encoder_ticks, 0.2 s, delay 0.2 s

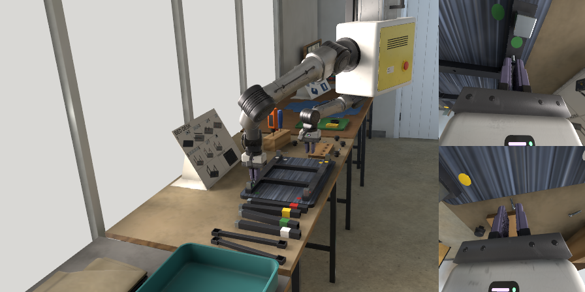R joints 41 16 -89 102 41 -87 -28, 320 11 54, 0 0 -100, 91 41 0, 16. L joints 20 76 -68 112 54 -55 -21, 289 428 61, 0 0 -100, 91 41 0, 8. Torso joints 469. Base. Camera -881 1548 754, 74 -59 -32, -64 -76 -8
2510,2236,1034,3207,2516,1058,1731,16,2277,2909,1271,3323,2658,1423,1814,8,469,0,0,2048

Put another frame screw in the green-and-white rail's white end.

2506,2235,1025,3188,2511,1078,1709,16,2275,2904,1270,3319,2654,1424,1814,0,469,0,0,2048
